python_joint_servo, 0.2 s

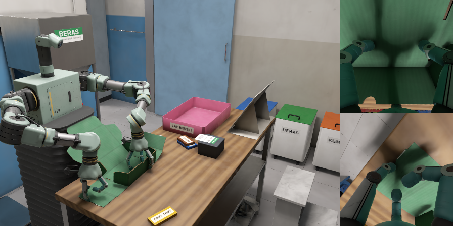R joints 98 40 -118 103 -122 89 118, 491 -264 868, 3 -18 -98, -15 97 -18, 16, tips 0 -10 151, 16 9 108, -16 10 108. L joints 87 17 -101 85 -123 91 162, 545 46 869, 9 -1 -100, -49 87 -5, 88, tips 0 52 146, 45 -26 146, -45 -26 146. Torso joints 361. Base. Camera 1270 -997 1664, -44 81 -38, 88 48 1
right.servo_j([1.705, 0.692, -2.055, 1.795, -2.128, 1.562, 2.066])
right.gripper.move(0.016)
right.move_thumb(0.000, -0.010, 0.151)
right.move_index(0.016, 0.009, 0.108)
right.move_middle(-0.016, 0.010, 0.108)
left.servo_j([1.521, 0.290, -1.755, 1.483, -2.150, 1.583, 2.835])
left.gripper.move(0.088)
left.move_thumb(0.000, 0.052, 0.146)
left.move_index(0.045, -0.026, 0.146)
left.move_middle(-0.045, -0.026, 0.146)
torso.move(0.361)
base.move(0.000, 0.000, 0.000)

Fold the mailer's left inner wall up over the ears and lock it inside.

right.servo_j([1.705, 0.691, -2.048, 1.790, -2.114, 1.556, 2.052])
right.gripper.move(0.001)
right.move_thumb(0.000, 0.003, 0.145)
right.move_index(0.016, 0.010, 0.109)
left.servo_j([1.487, 0.292, -1.778, 1.500, -2.195, 1.552, 2.875])
left.gripper.move(0.085)
left.move_thumb(0.000, 0.049, 0.147)
left.move_index(0.048, -0.017, 0.148)
left.move_middle(-0.045, -0.026, 0.147)
torso.move(0.360)
base.move(0.000, 0.000, 0.001)
